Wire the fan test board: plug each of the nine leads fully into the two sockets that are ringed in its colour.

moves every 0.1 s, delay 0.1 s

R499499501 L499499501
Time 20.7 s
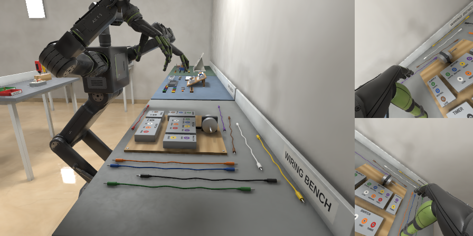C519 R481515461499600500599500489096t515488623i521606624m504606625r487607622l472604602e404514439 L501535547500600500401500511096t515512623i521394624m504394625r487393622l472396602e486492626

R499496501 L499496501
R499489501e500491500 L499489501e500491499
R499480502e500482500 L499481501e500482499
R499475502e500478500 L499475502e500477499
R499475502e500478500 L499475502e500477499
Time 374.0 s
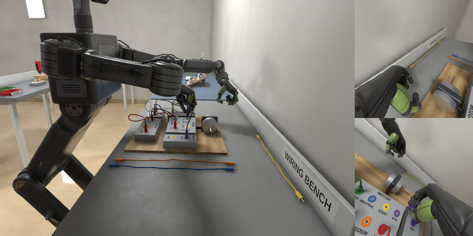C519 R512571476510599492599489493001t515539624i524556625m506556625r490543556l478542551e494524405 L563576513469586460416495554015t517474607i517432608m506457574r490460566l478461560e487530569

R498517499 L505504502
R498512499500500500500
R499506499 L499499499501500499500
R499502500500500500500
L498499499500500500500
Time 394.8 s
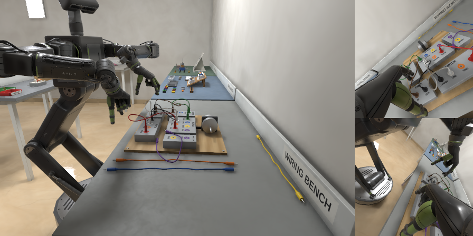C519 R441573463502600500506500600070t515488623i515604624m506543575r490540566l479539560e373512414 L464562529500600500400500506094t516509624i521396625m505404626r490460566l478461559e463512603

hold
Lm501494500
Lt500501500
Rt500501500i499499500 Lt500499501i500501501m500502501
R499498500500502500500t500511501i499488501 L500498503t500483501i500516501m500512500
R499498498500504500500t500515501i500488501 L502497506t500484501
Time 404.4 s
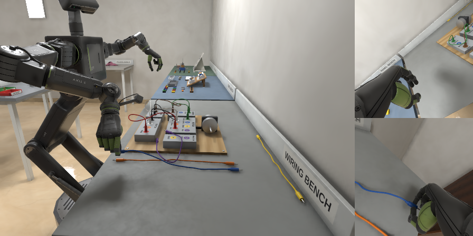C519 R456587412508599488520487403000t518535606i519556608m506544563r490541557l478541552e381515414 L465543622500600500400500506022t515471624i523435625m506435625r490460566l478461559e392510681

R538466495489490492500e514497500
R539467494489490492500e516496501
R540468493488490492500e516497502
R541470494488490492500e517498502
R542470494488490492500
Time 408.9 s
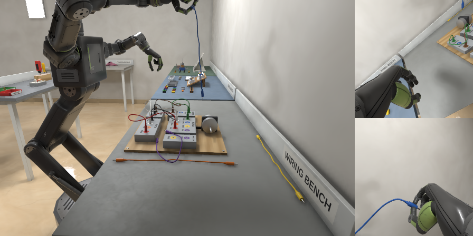C519 R520469489573564478562423485000t517535605i519556608m506545563r490543556l478542551e422469444 L465543622500600500400500506022t515471624i523435625m506435625r490460566l478461559e392510681

R487499551501496504500e512486528
R487498550501496504500e511487530
R487498550502495503500e510488532
R487499551502495503500e510489533
R487499550501496503500e509490536
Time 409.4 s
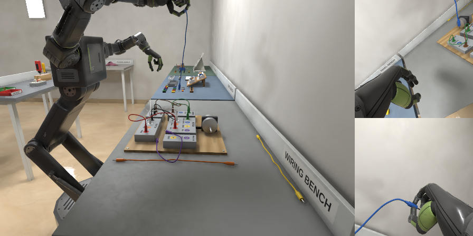C519 R513469521570570486569429489000t517535605i519556608m506545563r490543556l478542551e428461460 L465544622500600500400500506022t515471624i523435625m506435625r490460566l478461559e392510681

R488500549501496503500e508492536
R488501547501496503500e508494535
R489505542501496503500e507496532
R490511536501497503500
R491516530501497502500
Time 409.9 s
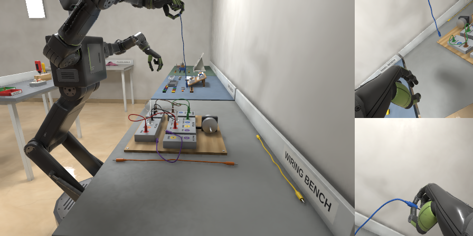C519 R507471548567574492574433493000t517535605i519556608m506545563r490543556l478542551e432457479 L465543622500600499400500506022t515471624i523435625m506435625r490460566l478461559e392510681

R493520525501498501500
R495526519501498501500
R495531514e508507512
R497536508501499501500e508509509
R498538503
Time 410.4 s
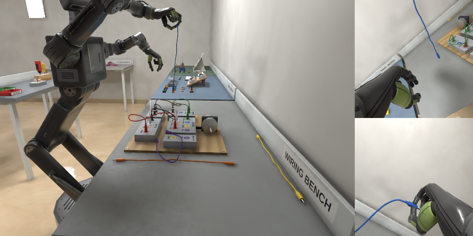C519 R504484561565576496576435495000t517535605i519556608m506545563r490543556l478542551e437460488 L465543622500600500400500506022t515471624i523435625m506435625r490460566l478461559e393510681

R499539499501500502500
R500538497503500503500
R501537496504499505500e511516497
R501534495505499506500e509515494
R501531494507499508500e509516491 L499498497
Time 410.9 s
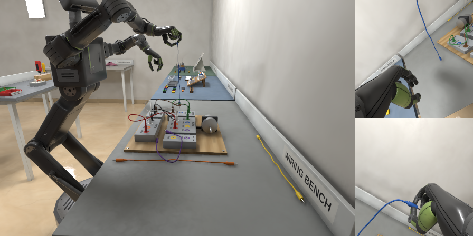C519 R504506562561580499579439493000t517535605i519556608m506545563r490543556l478542551e443468488 L465543622500600499400500506022t515471624i523435625m506435625r490460566l478461559e393510681

R501527494508499509500t501508497i502490494 L500497496
R501516496
R500505498502500502500
hold
hold
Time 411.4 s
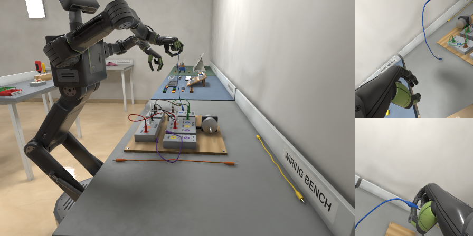C519 R504518560552585508585449489000t517535606i519556607m506545563r490543556l478542551e446475484 L466543621500600500400500506022t515471624i523435625m506435625r490460566l478461559e394510681

hold
hold
R499498497 L499499498
R498498497 L499498497
L498498497
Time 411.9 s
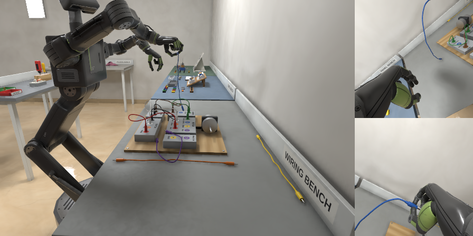C519 R504518560551585508586449489000t517535606i519556608m506545563r490543556l478542551e446475483 L466543622500600499400500506022t515471624i523435625m506435625r490460566l478461559e394510681

hold
hold
hold
R501510496505499505500 L506494489497502500500
R503520492510498510500 L513488477493503501500
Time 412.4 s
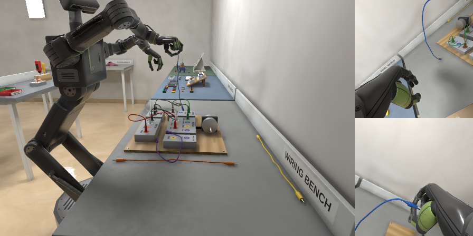C519 R504517560551585508586449489000t517535606i519556608m506545563r490543556l478542551e446475483 L466543621500600499400500506022t515471624i523435625m506435625r490460566l478461559e394510681

R505524490512498513500 L519483465490504502500
R505524490512498514500e504519481 L523481458489504502500
R504523491512498514500e502518481 L524482457488505502500
R503523492513498513500e502520481 L523484457487505502500e536493485
R502523492513498513500 L522486456487505501500e535494483
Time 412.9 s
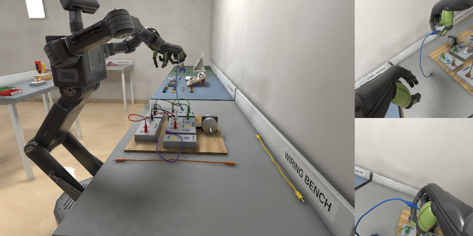C519 R506530557530591528595474484000t517535606i519556608m506545563r490543556l478542551e448485472 L476535602495598482401498514022t515472624i523435625m506435625r490460566l478461559e413507676

R503523491512498514500 L523488455488505501500e535496481
R504524491512498514500 L524492454488505502500
R504524491513498514500 L525494454487504502500
R504524491513498513500 L525498454487504501500
R504523492512498513500 L526503455487505501500
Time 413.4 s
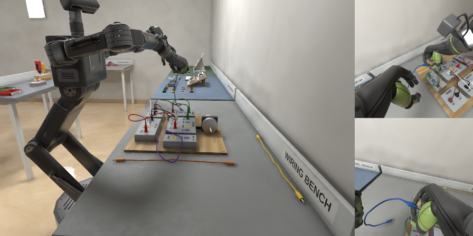C519 R507544554505587550599503484000t517535606i519556608m506545563r490543556l478542551e449498463 L490530577489591460403498524022t515472624i523435625m506435625r490460566l478461559e432506665

R503522492511499513500 L526509457487505501500
R503520492511499512500 L526516460488504501500e524517475
R502518494510498510500 L526525466488504501500e520522476
R501516495508499508500 L524532474488504501500e515528479
R501513496506499507500 L519534486490503501500e508527486
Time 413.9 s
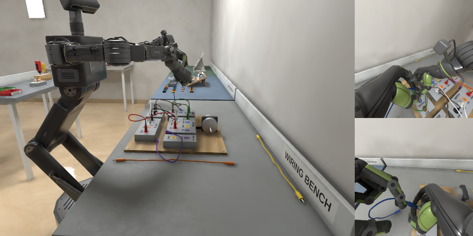C519 R509555551484573566595529491000t517535606i519556607m506545563r490543556l478542551e448510457 L504537554481579442405502532022t515472624i523435625m506435625r490460566l478461559e446514651

R500509497505499505500 L514532496493502501500
R500506498504500504500 L509525505496501500500
R499504499502500503500 L504519508
R499501500 L502512508
L501507505
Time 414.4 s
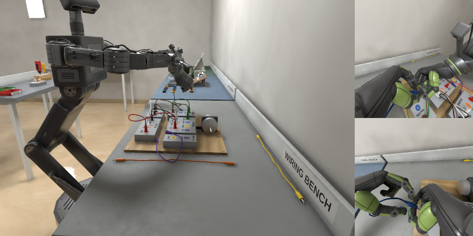C519 R509560550477565572592538494000t517535606i519556608m506545563r490543556l478542551e447516457 L512552551478572434407504536022t515472624i523435625m506435625r490460566l478461559e447526648

L500503502
hold
hold
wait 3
R498499500 L498498501
hold
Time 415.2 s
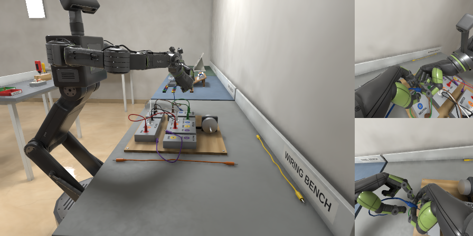C519 R509561550477565572592539494000t517535606i519556608m506545563r490543556l478542551e447516457 L512554553478572434407504536022t515472624i523435625m506435625r490460566l478461559e447527648

R498499500
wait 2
L498501498499499499500
L497502497498498498500
L496503498498497498500
L496502498497497498500
